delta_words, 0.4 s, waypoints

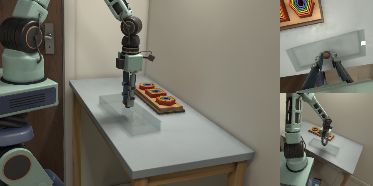R -19 450 1266, 0 100 0, 46 0 -89, 27. Base. Camera 522, 2 31 95, 100 -6 0

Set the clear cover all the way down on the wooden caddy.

R right 4 up 54 away 7 close 9 B500500500
